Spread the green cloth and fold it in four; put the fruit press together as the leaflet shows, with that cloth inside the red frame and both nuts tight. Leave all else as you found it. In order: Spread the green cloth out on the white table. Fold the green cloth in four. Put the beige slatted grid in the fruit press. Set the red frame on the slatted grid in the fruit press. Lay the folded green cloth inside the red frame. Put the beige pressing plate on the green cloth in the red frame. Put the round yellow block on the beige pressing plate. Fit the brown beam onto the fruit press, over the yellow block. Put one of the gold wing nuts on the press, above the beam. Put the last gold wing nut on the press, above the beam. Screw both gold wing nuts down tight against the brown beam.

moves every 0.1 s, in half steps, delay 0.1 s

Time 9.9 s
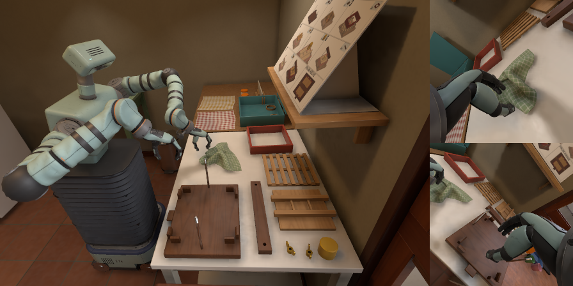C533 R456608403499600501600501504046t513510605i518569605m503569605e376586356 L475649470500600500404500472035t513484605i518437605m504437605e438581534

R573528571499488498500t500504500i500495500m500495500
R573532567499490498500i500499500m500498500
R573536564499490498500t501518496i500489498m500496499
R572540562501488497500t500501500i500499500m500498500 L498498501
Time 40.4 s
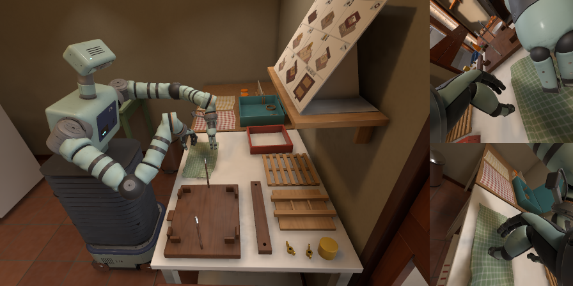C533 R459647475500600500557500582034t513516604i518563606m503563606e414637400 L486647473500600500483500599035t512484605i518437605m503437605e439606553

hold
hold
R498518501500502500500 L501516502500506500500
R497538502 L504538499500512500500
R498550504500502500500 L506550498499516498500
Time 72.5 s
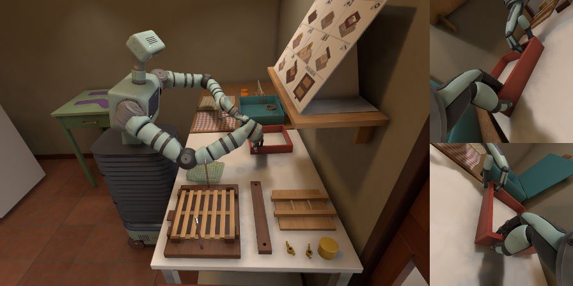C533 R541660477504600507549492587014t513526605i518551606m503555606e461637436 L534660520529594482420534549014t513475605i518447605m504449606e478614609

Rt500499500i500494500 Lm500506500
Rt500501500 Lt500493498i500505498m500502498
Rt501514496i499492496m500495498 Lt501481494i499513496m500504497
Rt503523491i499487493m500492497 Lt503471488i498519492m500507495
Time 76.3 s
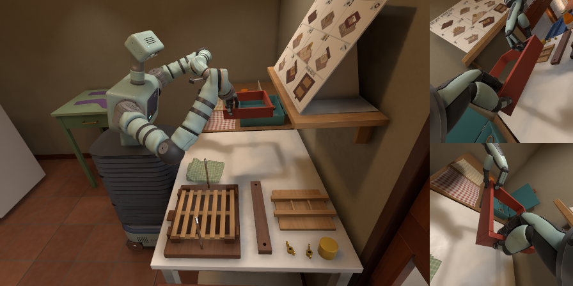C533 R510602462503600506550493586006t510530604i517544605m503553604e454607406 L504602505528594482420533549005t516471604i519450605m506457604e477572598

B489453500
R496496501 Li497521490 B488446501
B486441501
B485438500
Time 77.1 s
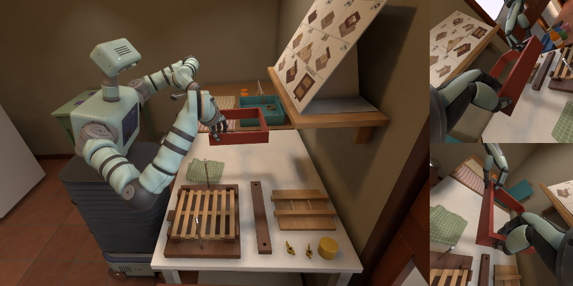C533 R496602413504600506550493586006t510530604i517544605m503553604e440607358 L490602456528594482420533549005t515471604i518450605m506457604e463572550

B486441500
B487445500
B489451501
Li498521490 B491459501
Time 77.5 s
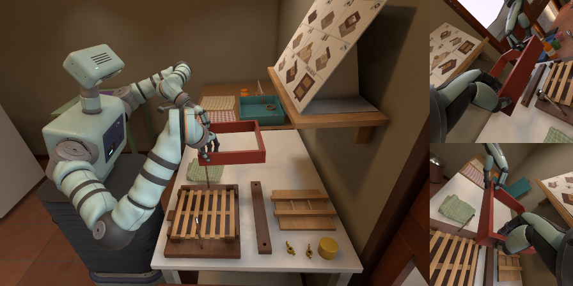C533 R488602387504600506550493586006t510530604i517544605m504553604e433607331 L482602429528594483419533549005t516471604i519450605m506457604e455573524

B492467500
B494475500
Lt492471484i499523488 B496484500
B498493500
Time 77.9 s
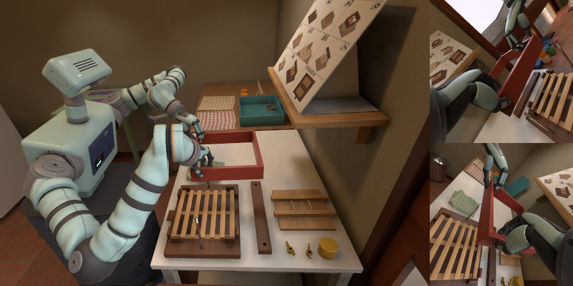C533 R484602372504600506550493586006t510530604i517544605m504553604e429607317 L478602414528594483419533549005t515471604i517451605m506457604e450573509

hold
Li498522489
hold
Rt515534479i499481489
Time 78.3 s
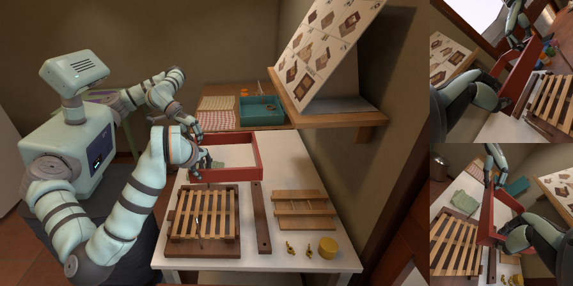C533 R484602371504600506550493586006t510530604i517544605m504553604e428607315 L478602414528594482419533549005t515471604i518451605m506457604e450573508

Li497521490
hold
hold
hold
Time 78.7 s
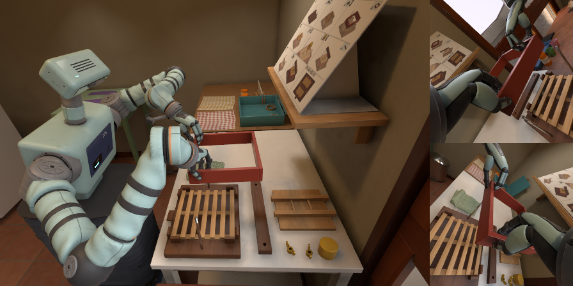C533 R483602370504600506550493586006t511530604i518544605m504553604e428607314 L478602413528594483419533548005t515471604i520450605m507457604e450572507

R482502498 L480502492501504497500t492470484i497520490
R463508489502502499500 L463508484
R445514480 L444516475502504499500
R434524475500504500500 L435524472i499522488
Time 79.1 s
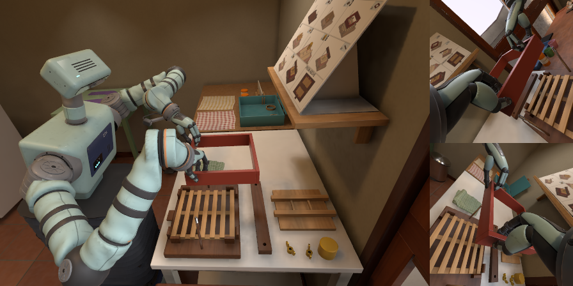C533 R480603369504600506550492586006t511530604i518544605m504553604e425609312 L474604412529594482420534549005t515471604i517450605m506457604e450572506

R436540478501504502500e442540469 L436538474500504500500
R446558481e445554480 L444556478500504500500
R460576488501502502500e446566489 L461576486502504499500
R474588494501504502500e452576501 L474588491502504499500
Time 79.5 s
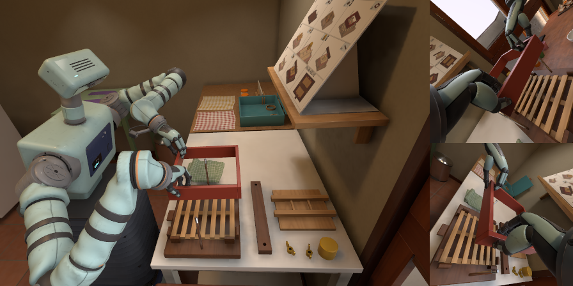C533 R467613363504600507551492586006t511530604i518545605m504553604e411617304 L462613406528594483420533550005t515471604i518451605m506457604e453573497

R482586498e460574508 L481584494500504500500
R486576500e466566514 L485576496500504500500
R491558501e475550517 L490558500
R495538503500502500500e485534513 L493538500
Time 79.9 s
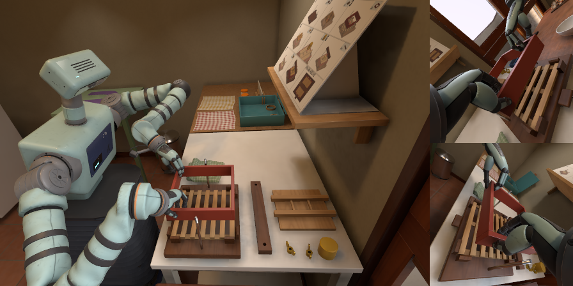C533 R463632362504600508552491585006t511530604i518545605m504553604e402632305 L458632405528595483421532552005t515471604i518451605m506457604e456586493

R495520503e494520509 L494520499
hold
hold
L496496501
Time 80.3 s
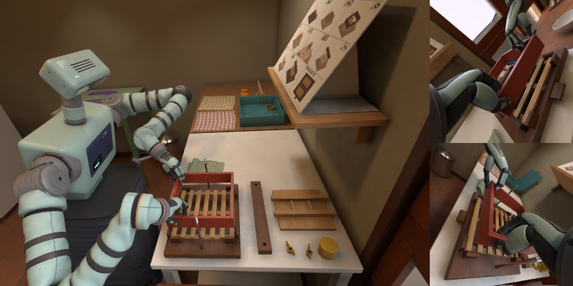C533 R462638361504600508552492585006t511530604i518545605m504553604e399637307 L458638404528595483421532552005t515471604i518451605m506457604e456590492

L496498501
R499506503 L496506501
R499516503 L494514499
R498520501 L496518498
R498520501t515534479i498481490 L496520498501502497500
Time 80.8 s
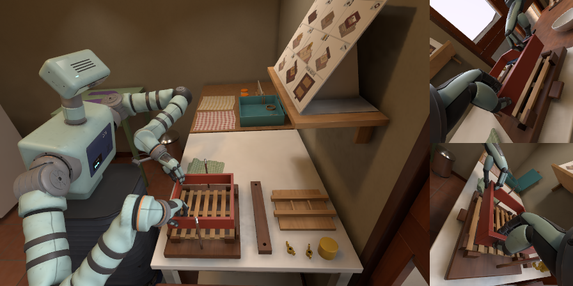C533 R462640361504600508552492585006t511530604i518545605m504553604e398639307 L458640404528595483421532552005t515471604i518451605m506457604e457592491

R497520502501500497500 L494520499
R497520502 L494520499
R498518504 L494518499
R499518503 L496518501
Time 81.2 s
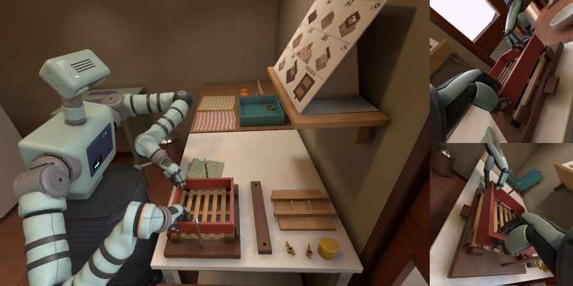C533 R462645361505600508552491585006t512530604i518545605m504553604e395643309 L457645404528595483421533552005t515471604i518451605m506457604e457596491

R499516503e497518514 L497514499
R498510504e499516513 L497510499
R498504504 L496504501
hold
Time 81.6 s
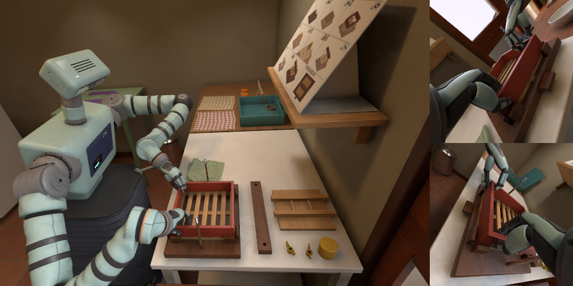C533 R462649361505600508552491585006t512530604i518545605m504553604e394646311 L458649404528595484421533552005t515471604i518451605m506457604e457600490

hold
Rt512527487i498485493m500492497 Lt497477490i499517493m498508496
Rt505510497i499495498m500497499 Lt497492497i500506498m499503499
Rt500499500i499501500m500501500 Lt500501500i500499500m501500500
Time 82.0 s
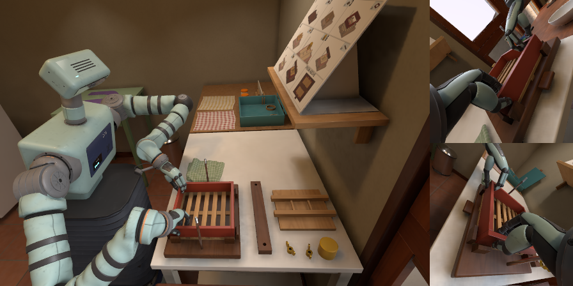C533 R462649361505600508552491585006t512530604i520545605m504553605e394646311 L457649404528595483421533552005t515471604i517450605m506457604e457600491

Rt500499500i499502500 Lt500501500m501499500
Rt501499500i500502500m500502500 Lt499502500i500498500m501498500
Rt501499500i500503500m500503500 Lt499502500i500498500m501498500
Rt501494499i500507500m500506500 Lt498505500i500495500m501492500
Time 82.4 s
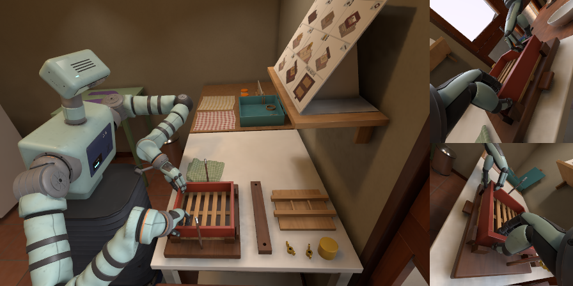C533 R462649361505600508552491585012t511527604i519547605m504555605e394646311 L457649404528594483422533553011t516474604i518448605m507454605e457600490

Rt502493499i500510500m500506500 Lt498507500i500492499m500487499
Rt501494500m500503500 Lt498505501i500495500m498489500
Rt501498501m500500501 Lt499502500i500499500m498494500
Rt500500501m500497501 Lm499499501
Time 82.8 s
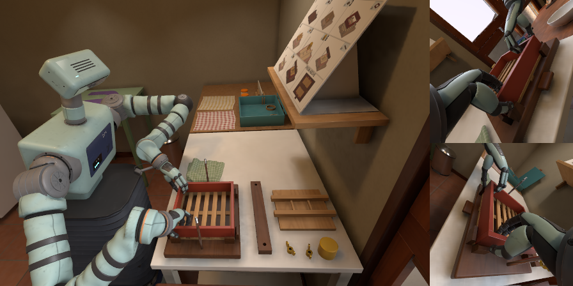C533 R462649361505600508552491585025t512520604i519556605m504561605e394646311 L457649404528594483422533553026t514480604i518441605m506443605e457600490

R498496501i499501500 Lt499499500m498500500
Lm498500500
L498496501
R498492501 L497492502
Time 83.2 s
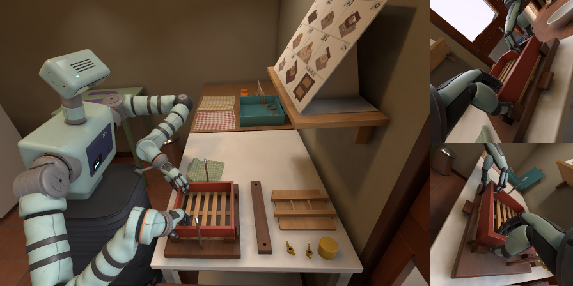C533 R462649361505600508552491585024t513521605i518558605m504558606e394646311 L457649404528594483422533553025t513479604i518442605m504442605e457600490

R497470499 L490472507e501478504
R497446502t500497500i500503501m500503500 L489448512t500504500i500496500m500496500e500458510
R495428518500506500500t500495500i500505501m500506500 L500426522503508501500t500505500i500495500m500495500
R496418537498512501500i500505500 L519416531508516504500t500505500
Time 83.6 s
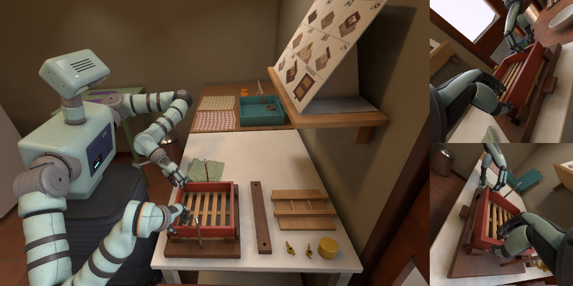C533 R462642361505600508553491584027t513519605i518559606m504559606e396642309 L456641405528594483422533554028t513481604i518440605m503440605e457595491

R497416556498514501500e560436488 L537414540509522506500
R498418567499516503500e569434501 L551416545510526508500
R498428579499518503500e576432511 L561424550511528509500
R500438588500520500500e579432523 L569434554510530508500
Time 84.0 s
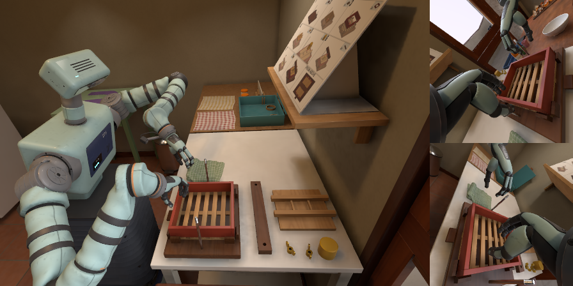C533 R462624374504600506563493578035t513516605i518563605m504564606e408627306 L465623414521597486432524569035t512484604i518437605m503437605e452580508

R498454596500520500500e583440540 L577456559510532508500
R498468603499520503500e585446556 L580480564510530508500
R499484605499520503500e584458569 L574510558510530508500
R499496608500520500500e579468579 L560536548510530508500
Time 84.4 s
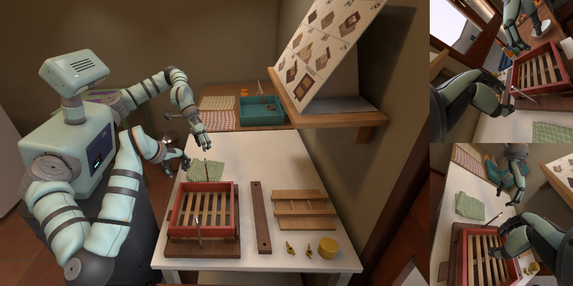C533 R462616395503600503574496567035t512516605i518563605m504564606e426612314 L482616427511599490448514584035t512484604i518437605m503437605e444576522

R498510606501520502500e570478588 L542566532512530506500
R498522603501520502500e561486592 L521588517512532506500
R497542594500520500500e548504591 L509596506512530506500
R497558587498518501500e535522585 L503592501511526505500
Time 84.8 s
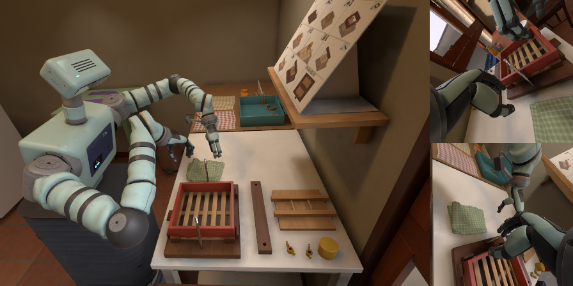C533 R462620417502600502584497554035t512516605i518563605m504564606e442605332 L491633434503600496468504595035t512484604i518437605m503437605e447586522

R497570577499518503500e523536579 L497576499507516503500
R497580566501518502500e513548569 L496556501
R497580556500518500500e505554560 L497530499
R496574547500514500500
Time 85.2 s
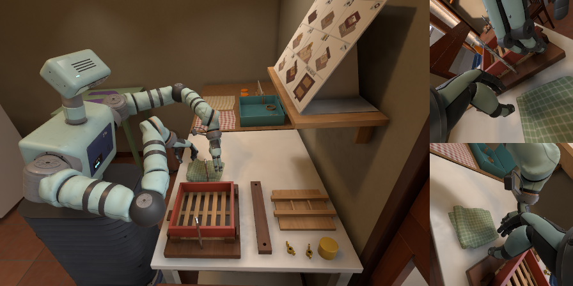C533 R462637433501600500591499541035t512516605i518563605m504564606e448610350 L491649434500600500478500598035t512484604i518437605m503437605e449597519

R496562529500508500500
R496546512
R497524502
hold
